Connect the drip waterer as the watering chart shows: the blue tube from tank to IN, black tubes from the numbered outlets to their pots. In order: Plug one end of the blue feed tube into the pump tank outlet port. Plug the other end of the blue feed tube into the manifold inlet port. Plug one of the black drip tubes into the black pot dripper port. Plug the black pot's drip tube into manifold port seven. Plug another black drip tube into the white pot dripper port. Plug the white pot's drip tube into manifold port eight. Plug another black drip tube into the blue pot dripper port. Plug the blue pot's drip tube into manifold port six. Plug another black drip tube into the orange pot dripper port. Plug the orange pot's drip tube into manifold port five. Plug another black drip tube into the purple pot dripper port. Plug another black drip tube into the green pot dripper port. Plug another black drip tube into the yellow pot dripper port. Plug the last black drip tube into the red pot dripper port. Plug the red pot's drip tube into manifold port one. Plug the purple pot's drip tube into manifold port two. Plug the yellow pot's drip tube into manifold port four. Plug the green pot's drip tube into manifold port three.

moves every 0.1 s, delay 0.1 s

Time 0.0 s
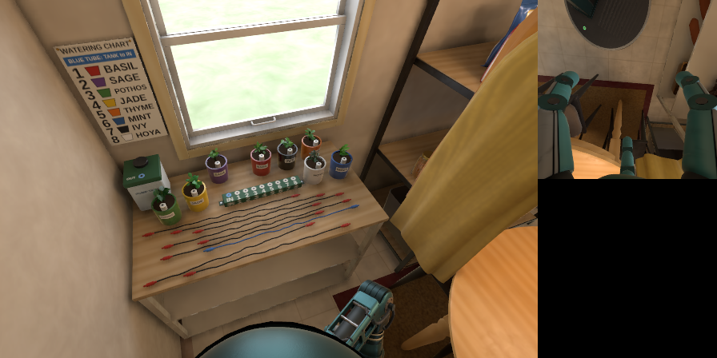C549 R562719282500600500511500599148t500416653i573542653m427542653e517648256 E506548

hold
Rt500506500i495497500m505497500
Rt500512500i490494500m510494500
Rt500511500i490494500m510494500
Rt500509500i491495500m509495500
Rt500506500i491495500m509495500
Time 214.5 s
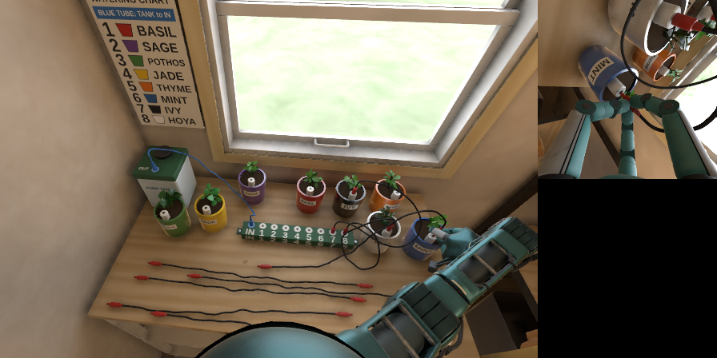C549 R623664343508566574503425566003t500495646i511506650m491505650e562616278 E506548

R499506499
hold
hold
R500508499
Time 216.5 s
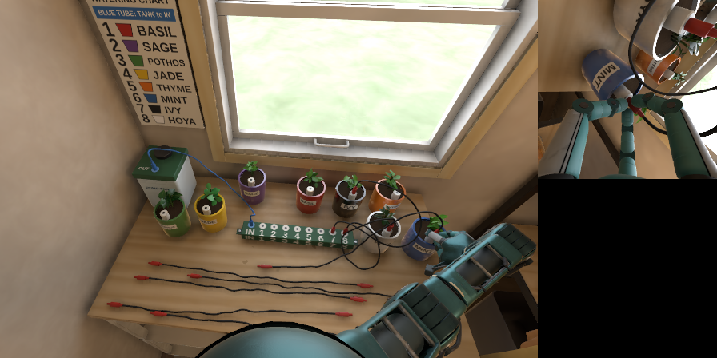C549 R622668342508566575503425566010t500491646i514508650m487507650e561617277 E506548

R499488482t500493504i503502501m496502501
R498483479t500490505i503502502m496502502
R498477477t500491504i503502502m496502502
R500471470502499497500t500494503i503501502
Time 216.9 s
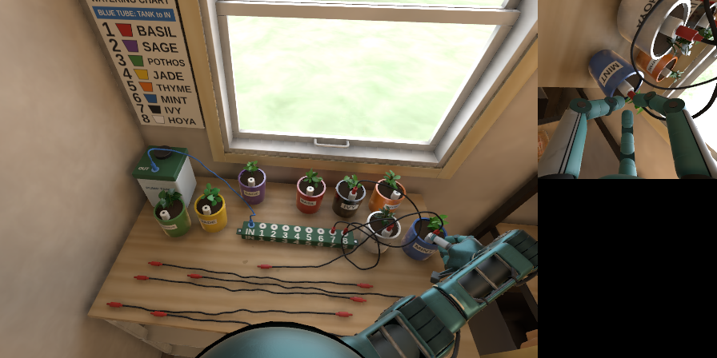C549 R622663335508566574503425566019t500485649i516510651m484509651e560621273 E506548

R502465466504497494500t500496502i502501501
R501461465508494487500
R496460469511492482500
R481465476513489482500
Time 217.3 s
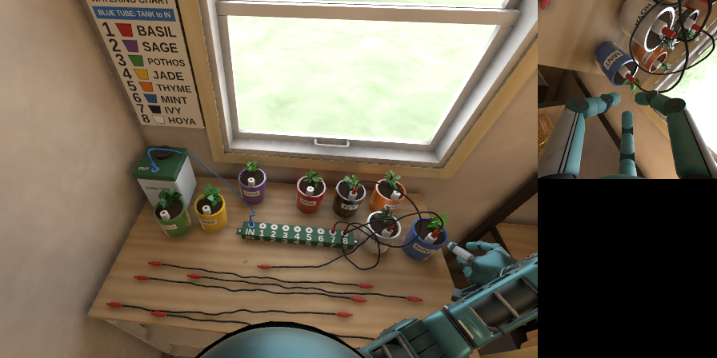C549 R622649322512561579492422562027t500478652i519511652m481511652e558626265 E506548

R465470486514486484500
R450477495514484487500
R442484502513483491500
R438491506512483495500
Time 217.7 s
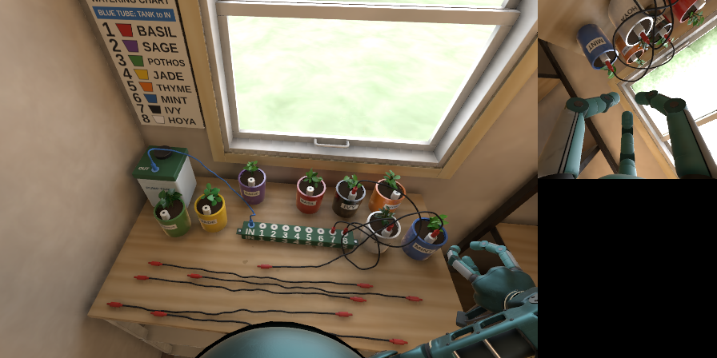C549 R609635315509543590464417543027t500478652i519511653m481511652e548636256 E506548

R436495508512484498500
R436498510511485502500
R436501511509485504500
R435505511508486507500
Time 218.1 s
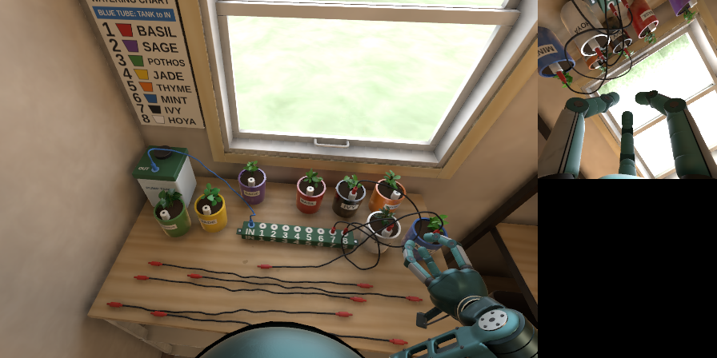C549 R583632318490528596454414520027t500478652i519511653m481511652e533644252 E506548

R436509511506487510500
R437512510504488513500
R438516510502489514500
R439521508499490516500
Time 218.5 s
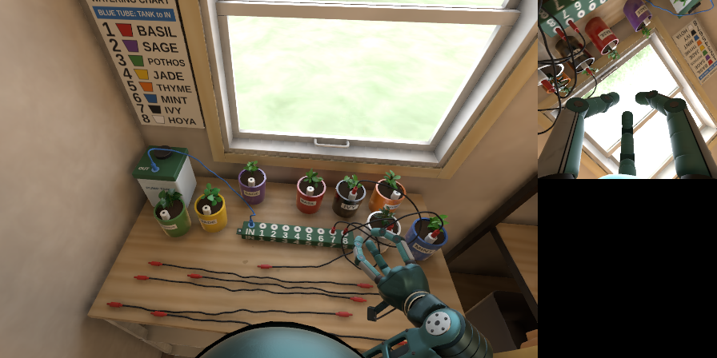C549 R555635322470517594463407505027t500478652i519511653m481511652e518649249 E506548

R442524507496492516500
R447526506494494515500
R453525504493496512500
R461521502493498509500
